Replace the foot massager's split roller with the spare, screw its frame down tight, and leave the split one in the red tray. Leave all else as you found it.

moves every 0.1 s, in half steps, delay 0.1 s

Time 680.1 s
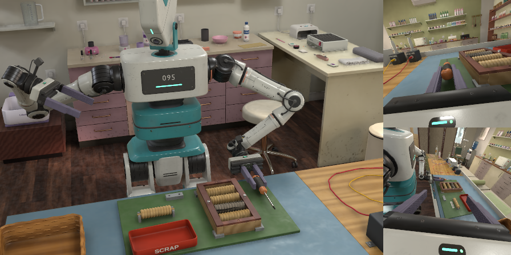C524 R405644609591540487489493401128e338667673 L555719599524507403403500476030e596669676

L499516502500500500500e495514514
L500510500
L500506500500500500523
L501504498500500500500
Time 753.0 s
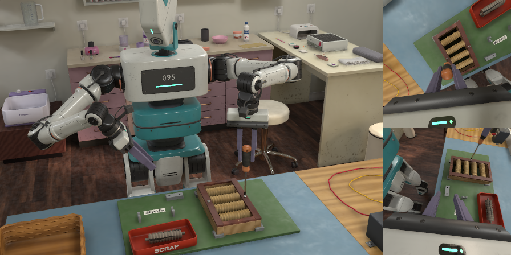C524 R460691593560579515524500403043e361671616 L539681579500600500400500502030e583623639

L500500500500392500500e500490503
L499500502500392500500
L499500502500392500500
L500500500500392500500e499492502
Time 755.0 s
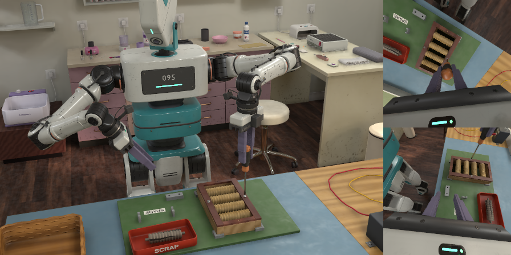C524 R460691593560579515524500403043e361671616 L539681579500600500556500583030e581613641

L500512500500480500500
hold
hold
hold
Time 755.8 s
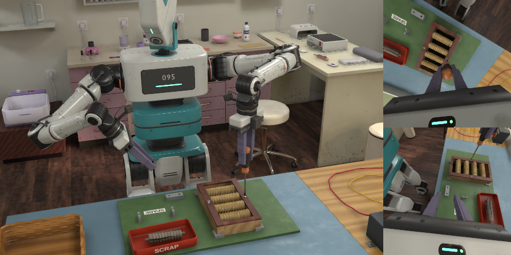C524 R460691593560579515524500403043e361671616 L539683579500600499572500569030e582614641

L500510500502606501500e501512496
L502510501502606501500e503510500
L500510503500606500500e504512501
L500510503500608500500e504514498
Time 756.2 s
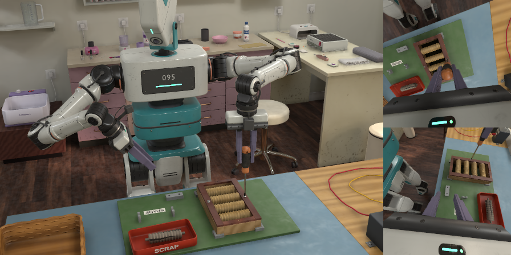C524 R460691593560579515524500403043e361671616 L539683579500600500600500498030e582616641

L502510501502608501500e504514498
L502510501502604501500e502514497
L500510500502580501500e503512500
L499510502500554500500
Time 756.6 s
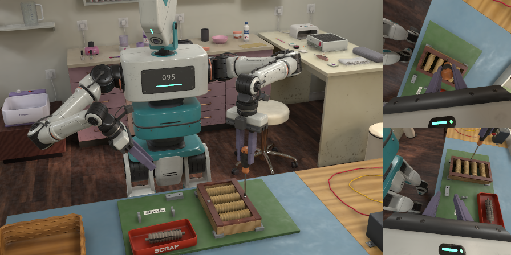C524 R460691593560579515524500403043e361671616 L539683579500600500572500431030e583618640

L499510502500544500500
L501500498500494500500
hold
hold
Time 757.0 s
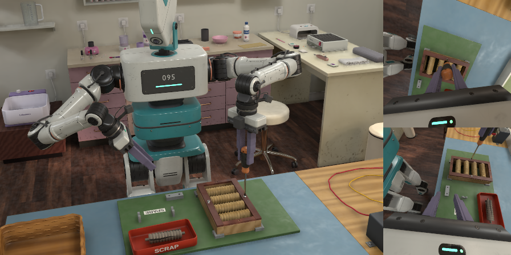C524 R460691593560579515524500403043e361671616 L539683579500600500566500425030e583619640

L500500500500502500500
hold
hold
L500504500
L500508500500506500500
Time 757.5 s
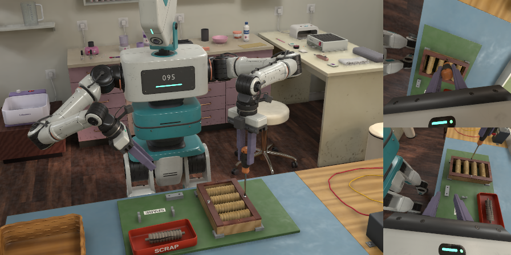C524 R460691592560579515524500403043e361671616 L539683579500600500566500424030e583619640

L500508500500542500500
L500508500500580500500e503504502
L503508500500598500500e503504502
L502508501500598500500e503510500
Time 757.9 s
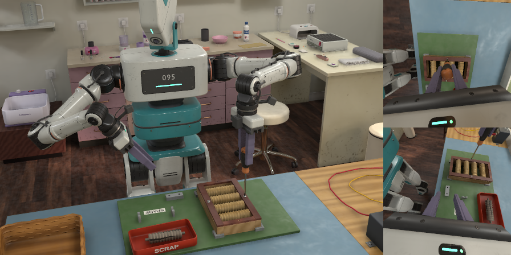C524 R460691593560579515524500403043e361671616 L539683579500600500533500406030e583619640

L500508500500566500500
L500508500
hold
hold
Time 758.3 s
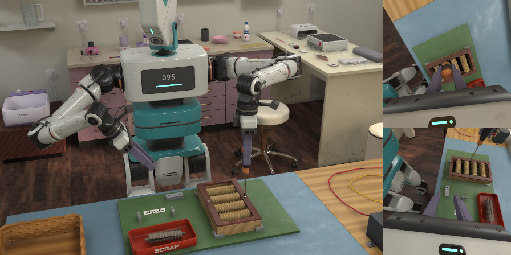C524 R460691593560579515524500403043e361671616 L539683579500600500500500400030e583620640

L500508500500498500500
L500506500500488500500
L500500500500490500500
L500492500
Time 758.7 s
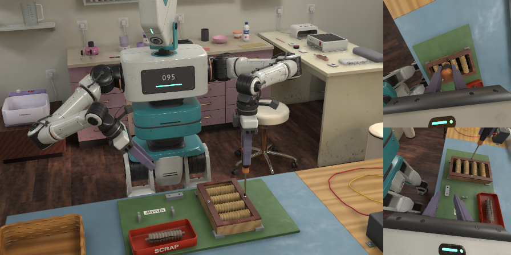C524 R460691593560579515524500403043e361671616 L539683579500600500505500400030e583620640

L500482500500498500500
L500478500
L493484500500496500500
L482494497500492500500
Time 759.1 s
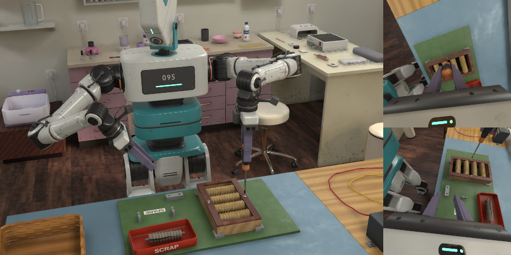C524 R460691593560579515524500403043e361671616 L539680579500600500507500400030e583619640

L466498496500486500500
L450498494500480500500e472488478
L437498492500474500500e462486471
L426496490500468500500e454486468
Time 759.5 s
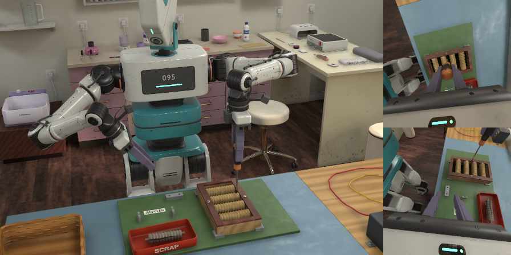C524 R460691593559579515524500403043e361671616 L530678578500600500520500402030e579618637

L422498489500466500500
L424498490499468502500
L433496492499472502500
L446496494500476500500
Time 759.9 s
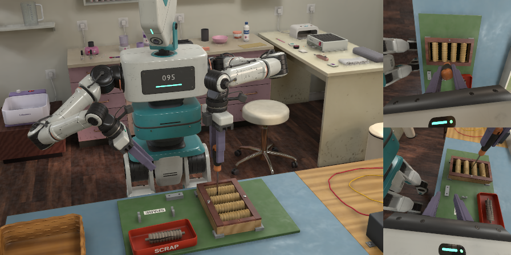C524 R460691592559579515524500403043e361671616 L513678575500600500543500410030e568615629

L463498496500484500500
L478500497499484502500
L488500499499452502500e493488500
L497500500502416501500e493482503
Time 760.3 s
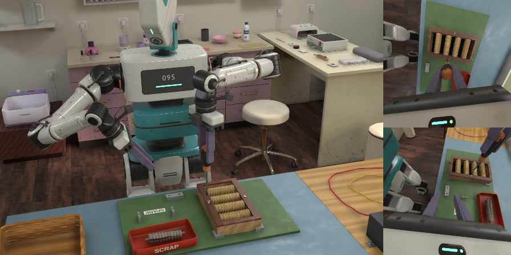C524 R460691593560579515524500403043e361671616 L506678574500600500559500419030e561615626

L500498500502400501500
L500500500500396500500
L501500498500398500500
L500500500500398500500e495482504
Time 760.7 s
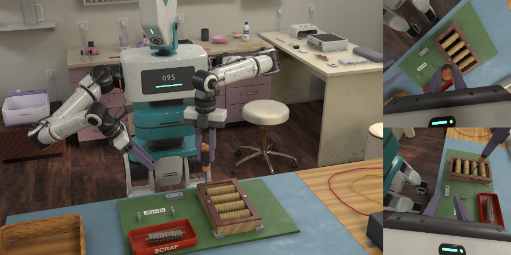C524 R460691593560579515524500403043e361671616 L506677574500600500598500482030e560612626

L498500499500396500500
L498500499500396500500
L500500500500398500500e494482505
L503500500500398500500
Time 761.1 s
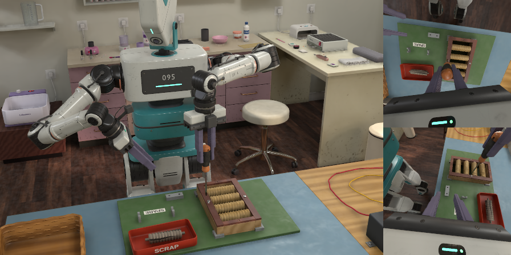C524 R460691593560579515524500403043e361671616 L506678574500600500582500558030e559609627

L500498500500398500500
L501500498500396500500e493480507
L501500498499396502500
L500498500499398502500
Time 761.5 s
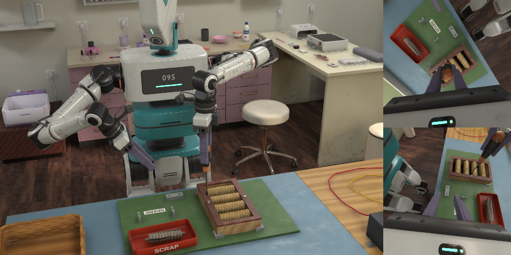C524 R460691592560579515524500403043e361671616 L506678574500600500516500599030e557604628

L502500501500398500500e490478507
L500500500500404500500
L498498499500440500500
L500500500
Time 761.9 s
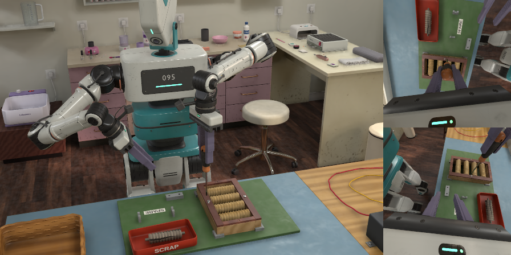C524 R460691593560579515524500403043e361671616 L506677574500600500447500585030e556600630

hold
L502500501500500500500
hold
L501500498
L505508489
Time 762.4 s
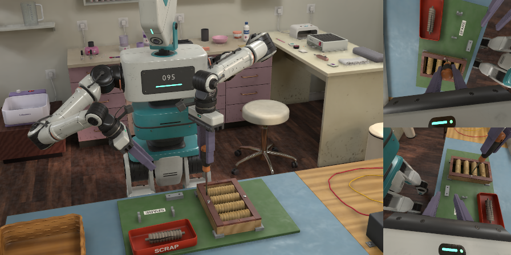C524 R460691593560579515524500403043e361671616 L506677574500600500444500583030e556600630

L511516481
L509518487
L503516495
L500514500
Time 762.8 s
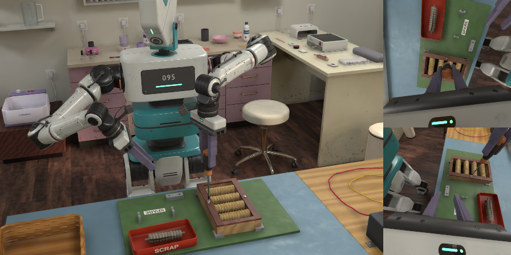C524 R460691592560579515524500403043e361671616 L508680571500600500444500583030e555602628

L500516500500506500500
L498518499500544500500
L500518497500586500500e507520493
L500518497500604500500e509520494
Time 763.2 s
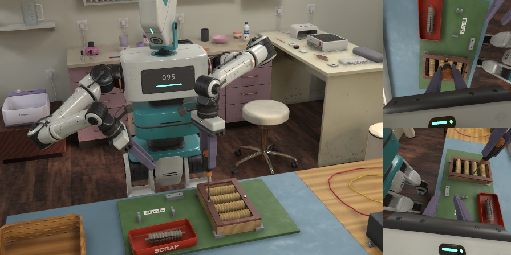C524 R460691593560579515524500403043e361671616 L508681571501600500456500590030e556603628

L500518500500606503500e512522494
L500518500500608503500e513524495
L497518500499608502500e512526494
L497518500500608500500e509524494
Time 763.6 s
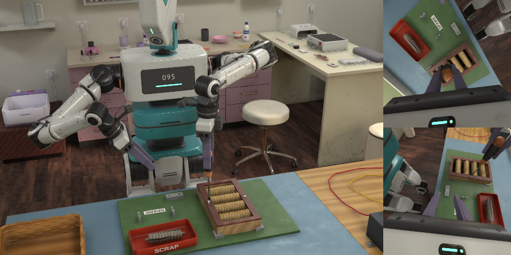C524 R460691593560579515524500403043e361671616 L508681571500600500534500594030e557606627

L497518500502608501500e509524494
L500518500502608501500e511524495
L499518502502608501500e511524495
L499518502503606502500e511526495
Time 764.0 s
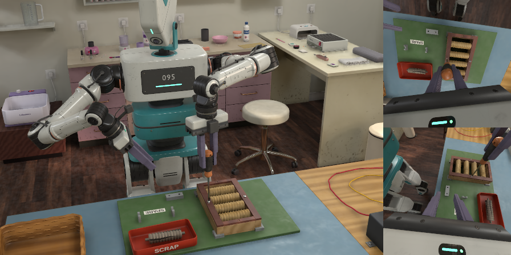C524 R460691593560579515524500403043e361671616 L508681571501600499592499540030e558610626

L499518502503606502500e508522496
L499518502502608501500e506522495
L498518503502608501500e508522496
L500518503502608501500e506522495
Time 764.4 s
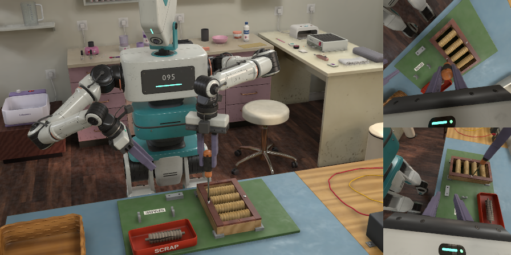C524 R460691593560579515524500403043e361671616 L508681571501600499592499461030e560613625

L500518503503608500500e505520496
L500518503503608500500e503520495
L500518503503608500500e502522494
L502518501503606500500e502518497
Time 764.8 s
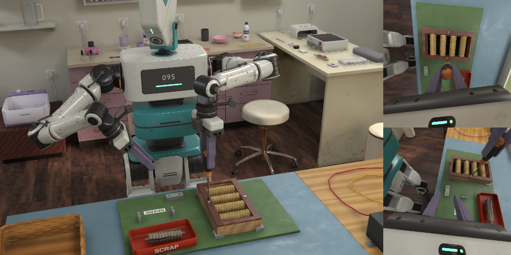C524 R460691593560579515524500403043e361671616 L507681571500600499535499406030e561616625

L503518502503606500500e506516499
L503518502503608500500e504516498
L502518501503608500500e502518497
L502518501501608498500e502518497
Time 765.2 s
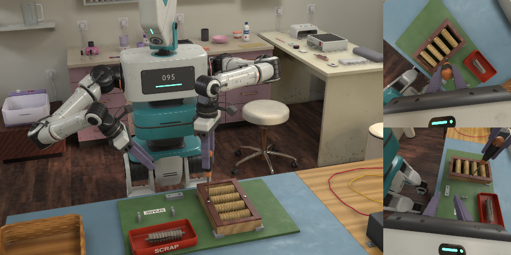C524 R460691593560579515524500403043e361671616 L508681571500600499456499410030e561618625

L502518501501608498500e501518496
L503518500501608498500e501518496
L503518500501606498500e501516496
L503518500501606498500e501516496
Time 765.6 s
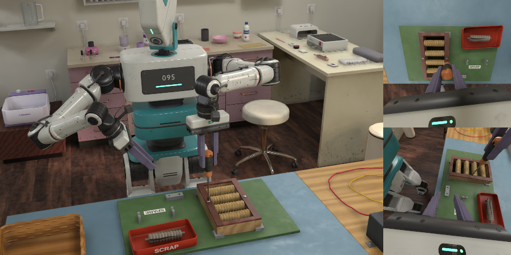C524 R460691593560579515524500403043e361671616 L508681571500600499404500471030e561621624

L501518498501600498500e501514498
L501518498500562500500
L501518498500522500500
hold
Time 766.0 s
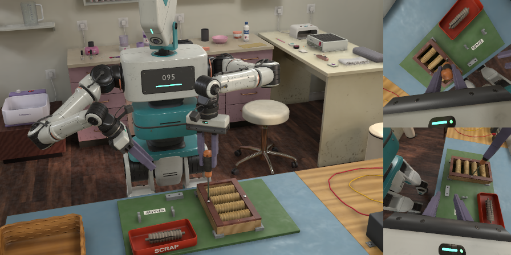C524 R460691593560579515524500403043e361671616 L508681571500600500407500536030e561622624

hold
L501504498500494500500
L501492498500482500500
L503490500500446500500
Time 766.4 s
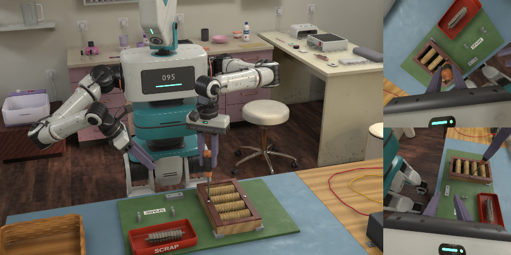C524 R460691593560579515524500403043e361671616 L508681571500600500407500537030e561622624

L500492503500410500500e500486503
L499496502500394500500e497486500
L500500500500392500500
L500502500500392500500e499492502
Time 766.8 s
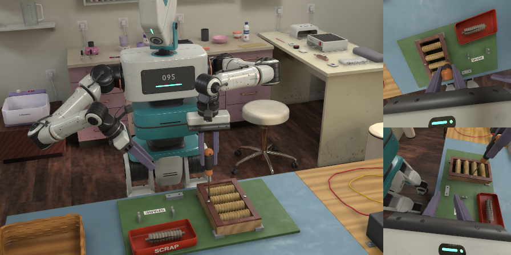C524 R460691593560579515524500403043e361671616 L508679571500600500403500477030e561620624

L499500502500392500500
L497498500500392500500e498486503
L497500500500392500500
L500500500500392500500
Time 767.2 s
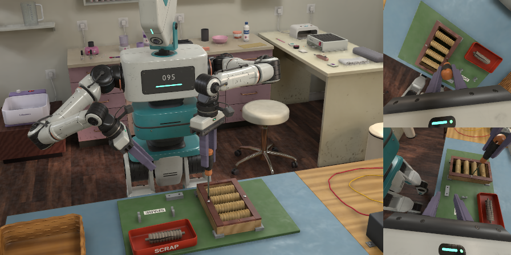C524 R460691593560579515524500403043e361671616 L508680572500600500451500413030e561618624

L500500500502392501500e498486503
L500500500502392501500
L498500499500392500500
L498500499500392500500e496486502
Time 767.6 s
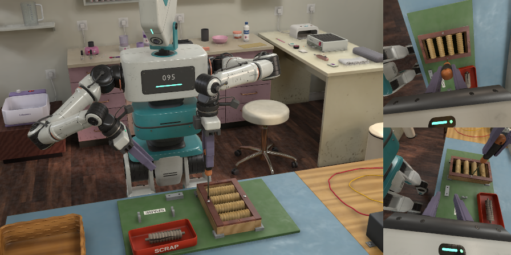C524 R460691593560579515524500403043e361671616 L508679571500600500532500405030e560615625

L500500500500392500500
L500500500500392500500
L500500500500392500500e495484504
L498500499500392500500
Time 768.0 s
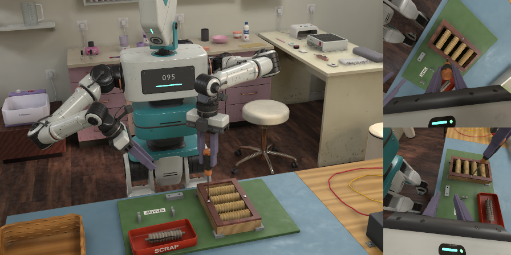C524 R460691593560579515524500403043e361671616 L508680571500600500591500459030e560613625

L498500499502392501500e494482505
L500500500502392501500
L501498498500392500500
L500500500500392500500
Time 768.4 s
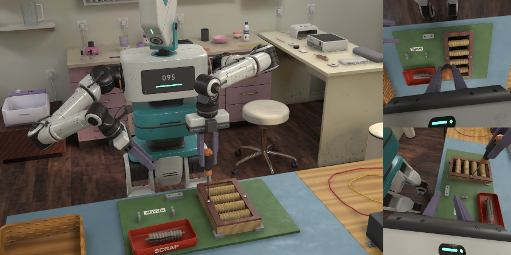C524 R460691593560579515524500403043e361671616 L507680571500600500591500540030e558609626

L502502501500398500500e494482505
L502510501500426500500
L500516500500464500500
L500512500500526500500
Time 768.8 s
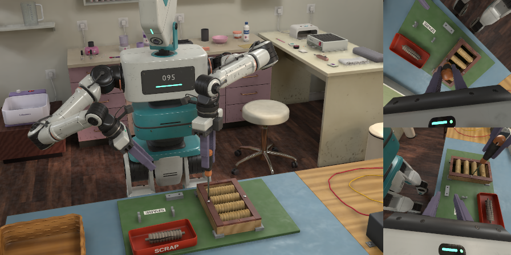C524 R460691593560579515524500403043e361671616 L508680571500600500542500591030e557606627

L500506500500580500500
L500504500500604500500e506516495
L500504500500608500500
L500504500500610500500
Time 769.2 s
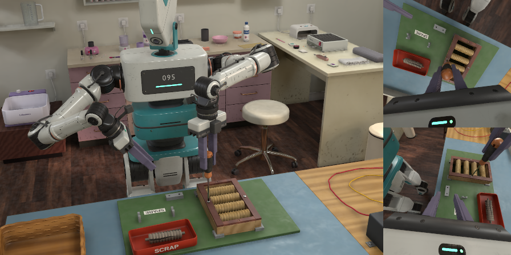C524 R460691593560579515524500403043e361671616 L508682571500600500571500571030e558609626

L500504500502610501500e505516496
L500504500502610501500
L499504502500610500500
L499504502500608500500e504514498
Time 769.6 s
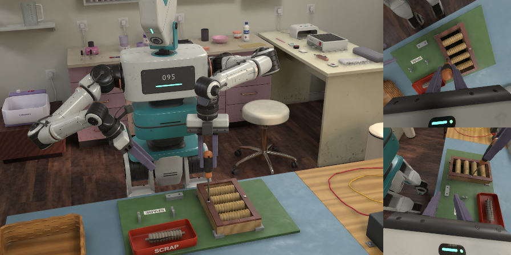C524 R460691593560579515524500403043e361671616 L508682571500600500599500485030e559612625

L499504502502608501500
L499504502502610501500
L499504502502610501500e506514499
L502504501502610501500
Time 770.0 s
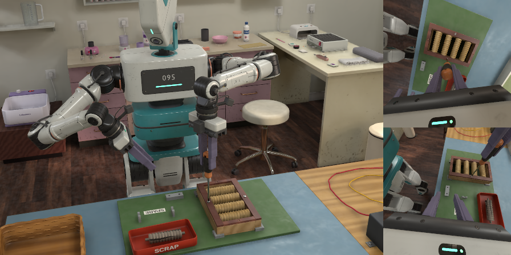C524 R460691593560579515524500403043e361671616 L508682571501600500556499417030e560615625

L500504503502610501500
L500504503502610501500e504512498
L502504501502610501500
L500504500502610501500
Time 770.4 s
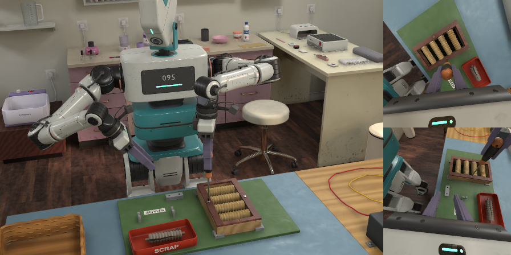C524 R460691593560579515524500403043e361671616 L508682571500600499477499403030e561618625

L499504502503608500500e500510497
L499504502503608500500
L502504501502610501500
L502504501502610501500e503510500
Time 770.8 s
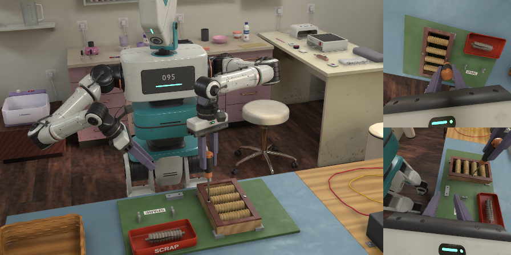C524 R460691593560579515524500403043e361671616 L508682571501600499413500451030e561620624

L502504501502608501500
L500504500503608500500
L500504500501602498500e497506498
L500504503501564498500
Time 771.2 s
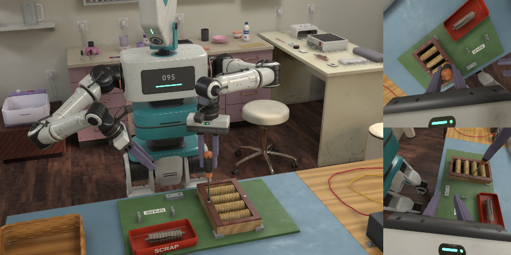C524 R460691593560579515524500403043e361671616 L508682571500600499402500521030e561622624

hold
L502504501502504501500
hold
hold
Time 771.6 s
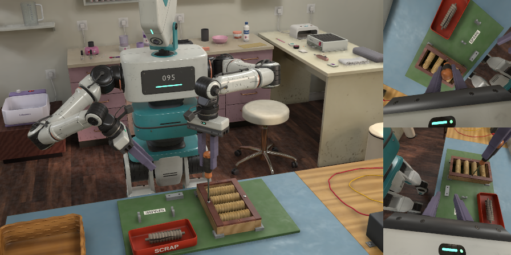C524 R460691593560579515524500403043e361671616 L508682571500600499417500557030e562622624

L502496501503494500500
L502490501503480500500
L500490503501444498500
L499496502500410500500
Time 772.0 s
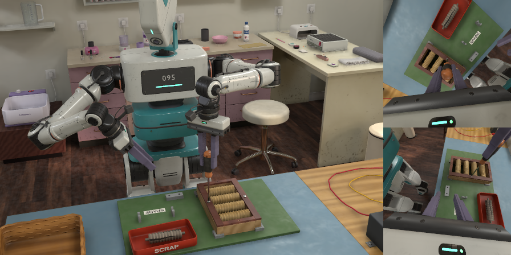C524 R460691592560579515524500403043e361671616 L508681571500600500414499551030e561622624

L500500500500396500500e500488503
L500500500500392500500
L500498500500392500500
L500500500500392500500e499490502
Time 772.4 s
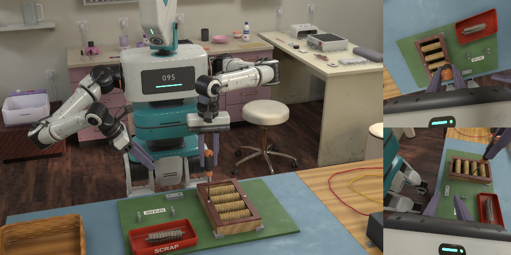C524 R460691593560579515524500403043e361671616 L508680571500600500402500478030e561620624

L500500500500392500500
L499500502500392500500e499490502
L499500502500392500500
L500500500500392500500e496486502
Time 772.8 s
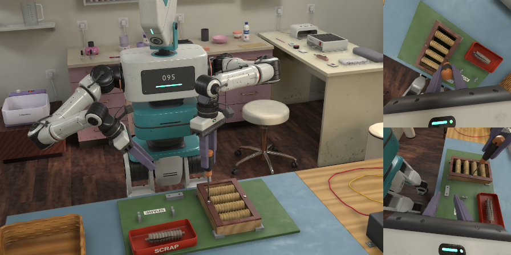C524 R460691593560579515524500403043e361671616 L508680571500600500451500413030e561618624

L500500500502392501500
R500500500 L498498499502392501500e496486502
L498500499500392500500
L499500502500392500500
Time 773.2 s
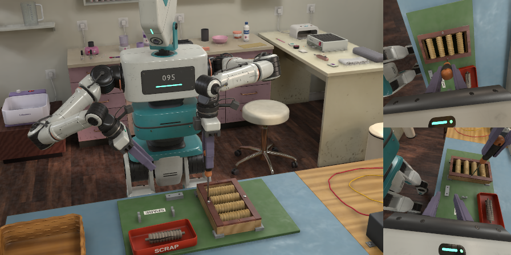C524 R460691592560579515524500403043e361671616 L508680571500600500531500405030e561615625

L500500500500392500500e495484504
L501498498500392500500
L498498499502392501500
L498500499502392501500e493484503
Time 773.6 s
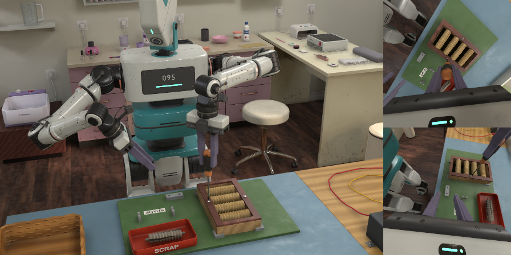C524 R460692593560579515524500403043e361671616 L508680571500600500591500459030e560612626

L500500500500392500500
L500500500500392500500
L500500500500392500500e495484504
L501502498500398500500
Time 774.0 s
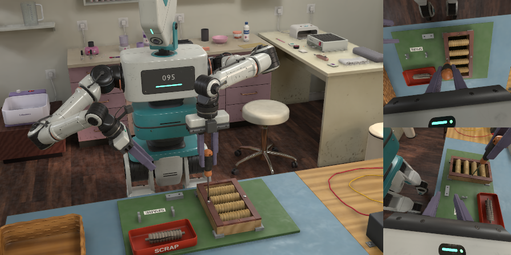C524 R460691593560579515524500403043e361671616 L507680571500600500592500540030e559609626

L500510500500424500500
L500516500500462500500
L500512500500524500500e500502500
L500508500500578500500e504510498
